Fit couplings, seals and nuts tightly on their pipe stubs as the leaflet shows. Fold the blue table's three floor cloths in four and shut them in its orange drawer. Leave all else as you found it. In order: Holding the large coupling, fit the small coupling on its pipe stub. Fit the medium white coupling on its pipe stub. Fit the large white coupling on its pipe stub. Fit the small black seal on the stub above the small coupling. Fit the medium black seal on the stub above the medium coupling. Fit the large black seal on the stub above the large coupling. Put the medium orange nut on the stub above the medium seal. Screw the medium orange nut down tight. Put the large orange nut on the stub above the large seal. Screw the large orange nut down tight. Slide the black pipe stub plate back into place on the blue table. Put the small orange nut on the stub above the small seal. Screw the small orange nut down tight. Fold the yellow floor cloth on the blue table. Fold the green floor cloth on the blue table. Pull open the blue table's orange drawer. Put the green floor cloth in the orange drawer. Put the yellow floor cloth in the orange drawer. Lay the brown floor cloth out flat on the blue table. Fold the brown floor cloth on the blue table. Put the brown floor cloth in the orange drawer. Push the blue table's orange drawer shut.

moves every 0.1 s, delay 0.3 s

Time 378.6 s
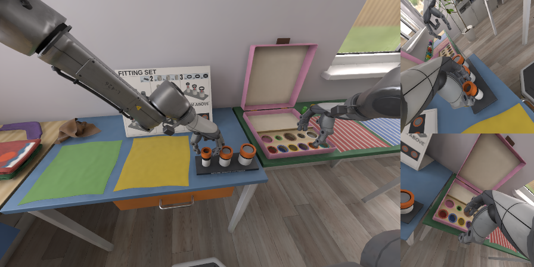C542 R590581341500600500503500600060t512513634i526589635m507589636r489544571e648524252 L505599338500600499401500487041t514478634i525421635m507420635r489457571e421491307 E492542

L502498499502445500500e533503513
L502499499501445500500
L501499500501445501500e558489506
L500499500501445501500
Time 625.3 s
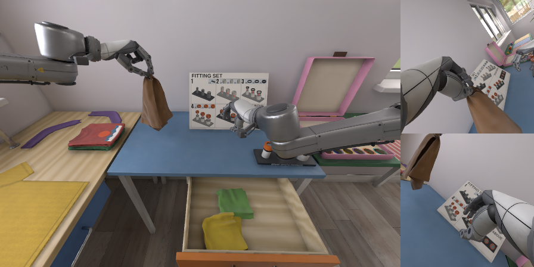C538 R528579371483587547471450582040t514523634i526579636m507579635r489543571e627528301 L452538389547582533432557453000t518455633i526440635m507441635r489453560e370505285 E500538

L493499501499515500500t500492497
L493499501500514500500t500492497
L494499500500514500500t500492497
L494499500500514500500t500492497
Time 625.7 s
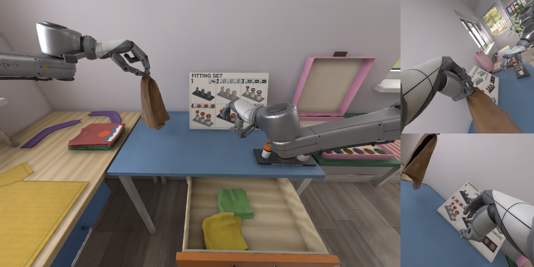C538 R528579371483587547471450582040t514523634i526579636m507579635r489543571e627528301 L449537389553582522424558469000t518455633i526440635m507441634r489453560e372507290 E500538

L496499500500510500500t500492497
Lt500492497
Lt500492497
Lt500492497
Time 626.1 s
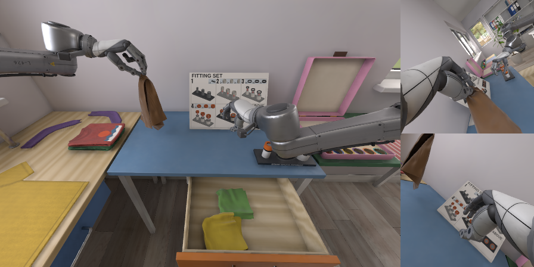C538 R528579371483587547471450582040t514523634i526579636m507579635r489543571e627528301 L446538389557582511420558485000t518455633i526440635m507441634r489453560e377510298 E500538

Lt500492497
Lt500492497
Lt500492497
L501500500t500492497
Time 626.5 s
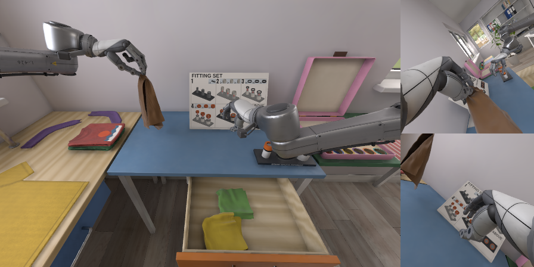C538 R528579371483587547471450582040t514523634i526579636m507579635r489543571e627528301 L446537389557582510420558486000t518455633i526440635m507441634r489453560e378510299 E500538

Lt500492497
Lt500492497
Lt500492497
Lt500492497
